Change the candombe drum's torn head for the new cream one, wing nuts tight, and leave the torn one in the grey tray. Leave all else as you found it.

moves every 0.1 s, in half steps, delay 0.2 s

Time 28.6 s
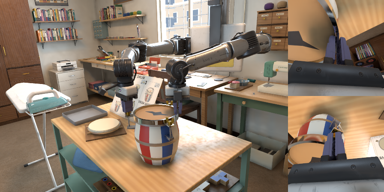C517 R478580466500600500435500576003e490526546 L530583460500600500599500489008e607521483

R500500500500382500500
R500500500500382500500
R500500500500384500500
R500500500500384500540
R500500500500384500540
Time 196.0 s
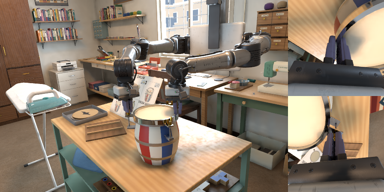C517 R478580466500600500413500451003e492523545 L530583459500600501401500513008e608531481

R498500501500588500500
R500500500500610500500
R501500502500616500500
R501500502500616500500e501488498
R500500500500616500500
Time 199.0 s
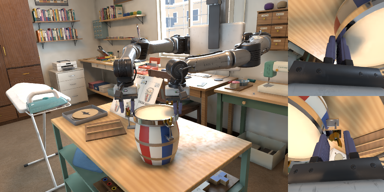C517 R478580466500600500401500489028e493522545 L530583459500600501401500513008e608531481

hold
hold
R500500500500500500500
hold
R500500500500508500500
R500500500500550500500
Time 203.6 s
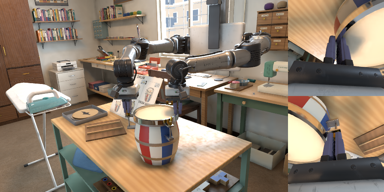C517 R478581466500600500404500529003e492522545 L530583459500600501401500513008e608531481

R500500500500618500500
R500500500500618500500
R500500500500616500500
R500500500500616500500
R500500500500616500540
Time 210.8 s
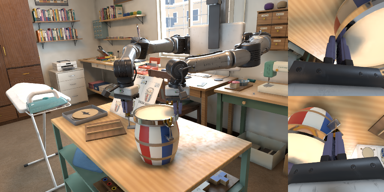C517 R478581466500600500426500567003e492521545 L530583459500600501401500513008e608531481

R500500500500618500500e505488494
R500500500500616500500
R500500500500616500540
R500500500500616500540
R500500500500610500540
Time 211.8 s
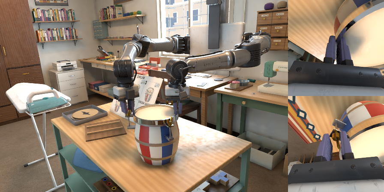C517 R478581466500600500585500552025e494518544 L530583459500600501401500513008e608531481

R502500499500384500500
R502500499500382500500
R502500499500382500500
R500502500500384500500
R500500500500384500500
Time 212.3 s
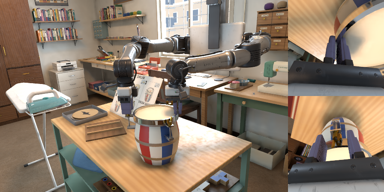C517 R478581466500600500489500599045e493521545 L530583459500600501401500513008e608531481

R500500500500382500500
R500500500500382500460
R500500500500382500460e501498498
R500500500500382500460
R502500499500384500460
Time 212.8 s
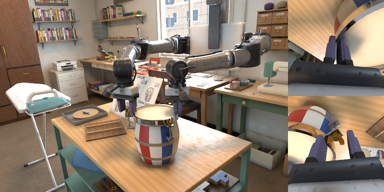C517 R478581466500600500410500544045e492522545 L530583459500600501401500513008e608531481

R502502499500392500500
R500502500500432500500
hold
hold
hold
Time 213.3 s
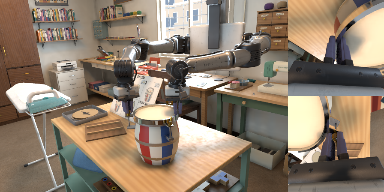C517 R478581466500600500413500451004e493523545 L530583459500600501401500513008e608531481

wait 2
R498500501500550500500
R498500501500600500500
R499500502500616500500
R501500502500618500500
R500500500500618500500
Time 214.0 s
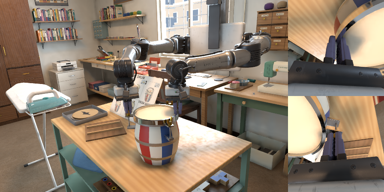C517 R478581466500600500400500496003e493522545 L530583459500600501401500513008e608531481

R500500500500616500500
R500500500500616500500
R500500500500616500500e503488497
R502500499500618500500
R502500499500618500500
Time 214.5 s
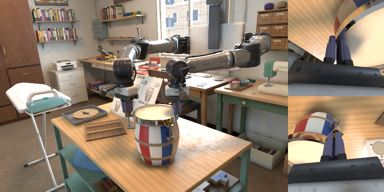C517 R478581466500600500452500588003e493521545 L530583459500600501401500513008e608531481

R502500499500616500500
R502500499500616500540
R501500498500616500540
R501500498500608500540
R501500498500568500540
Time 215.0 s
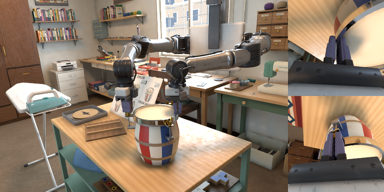C517 R478581466500600500558500581003e493519545 L530583459500600501401500513008e608531481

R500500500500518500536
R501500502500458500500
R500500500500406500500
R500502500500386500500
R500500500500384500500
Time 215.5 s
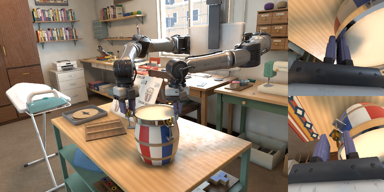C517 R478581466500600500571500570041e493519545 L530583459500600501401500513008e608531481

R502500499500382500500
R500502500500382500500
R500502500500382500500e502498499
R500500500500384500500
R502498499500382500500
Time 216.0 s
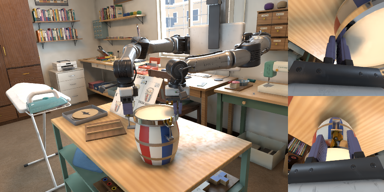C517 R478581466500600500478500598045e493521545 L530583459500600501401500513008e608531481

R501500502500382500460
R500500500498384501460
R500500500500384500460
R500500500500384500500
R502502499500392500463
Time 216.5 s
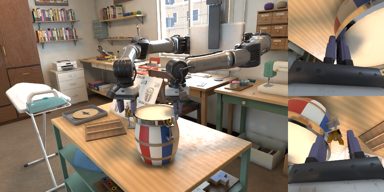C517 R478581466500600500401500512042e492522545 L530583459500600501401500513008e608531481

R500502500500434500500
hold
R500500500500502500500
R500500500500512500500
R500500500500544500500
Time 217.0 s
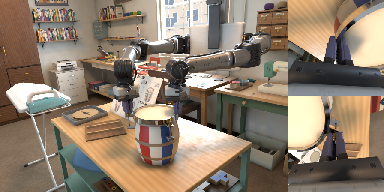C517 R478581466500600500413500451004e492523545 L530583459500600501401500513008e608531481

R500500500500580500500
R500500500500596500500
R500500500500602500500
R500500500500604500500
R500500500500604500500
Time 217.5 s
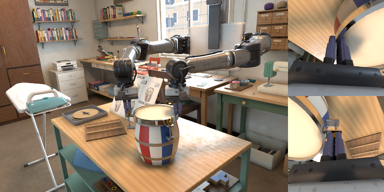C517 R478581466500600500400500501003e492523545 L530583459500600501401500513008e608531481

R500500500500604500500e503488497
R500500500500606500500
R500500500500606500500
R500500500500604500500
R500500500500604500500
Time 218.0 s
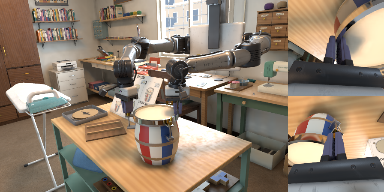C517 R478581466500600500456500590003e493521545 L530583459500600501401500513008e608531481

R500500500500598500500
R500500500500562500500
hold
R500500500500506500500
hold
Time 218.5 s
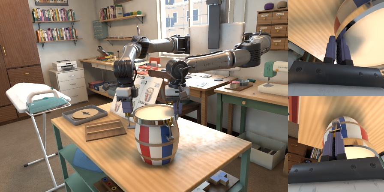C517 R478581466500600500529500596003e493520545 L530583459500600501401500513008e608531481

hold
R500500500500514500500
R500500500500528500500
R500500500500532500500
R500500500500532500500
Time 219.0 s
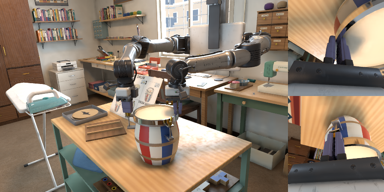C517 R478581466500600500534500594003e493520545 L530583459500600501401500513008e608531481

R500500500500524500500
R500500500500516500500
R500500500500514500500
R500500500500514500500
R500500500500514500500
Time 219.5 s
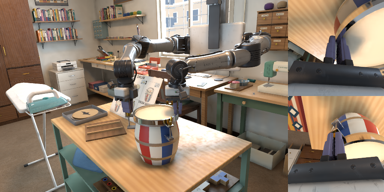C517 R478581466500600500555500583003e493519545 L530583459500600501401500513008e608531481

R500500500500514500500
R500500500500500500500
hold
hold
hold
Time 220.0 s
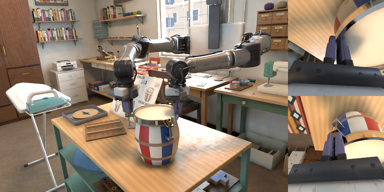C517 R478581466500600500560500580003e493519545 L530583459500600501401500513008e608531481

hold
R500500500500500500525 L500500500500500500520
hold
hold
hold
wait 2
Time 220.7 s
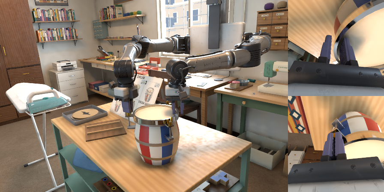C517 R478581466500600500560500580011e493519545 L530583459500600501401500513028e608531481

hold
hold
hold
R500484500 L501482502
R501460502500500500511 L502458501500500500512
R498438521 L520436511
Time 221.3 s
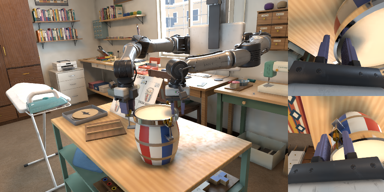C517 R478581466500600500560500580028e493519545 L530583459500600501401500513028e608530481

R498430549500500500524 L543424525500500500524
R498432571 L559424537
R498438578499500498528 L564430541502500499523e569458467
R497450566 L554446534e556464477
R497466547 L538462522e538476487
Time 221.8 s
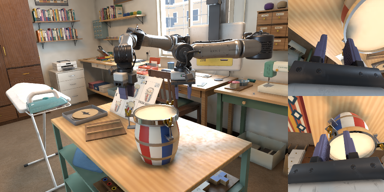C517 R478566475499600500560500580036e485507556 L538566464500600500401500513042e619522474

R499482525 L522480512
hold
L501500502
hold
hold
